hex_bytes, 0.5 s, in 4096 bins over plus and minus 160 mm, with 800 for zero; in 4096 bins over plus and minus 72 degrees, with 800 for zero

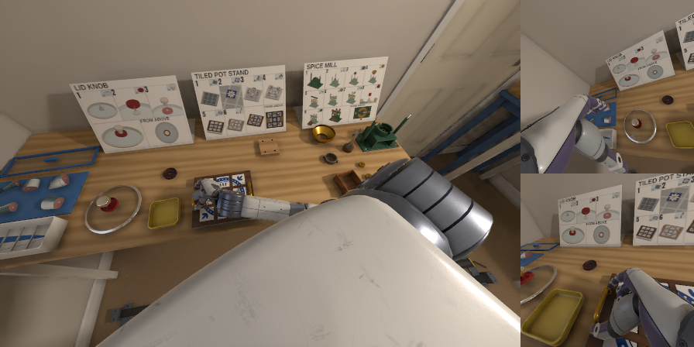R -248 610 286, -70 70 -11, -16 -1 99, 51, tips 16 2 125, 15 91 126, 6 45 62, -10 43 56, -22 42 51. L -496 214 159, 0 100 0, 57 0 -82, 96, tips 15 12 123, 21 -106 124, 4 -106 125, -13 -107 122, -28 -104 102. Base. Head -35 57. Camera 661, 0 84 54, 100 0 0

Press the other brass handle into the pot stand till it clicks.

7A080787F800800800A117F080E7FE800800800800800800800800800800800800800800800800800800000800800800800800800800800800800800800800800800800800800800800
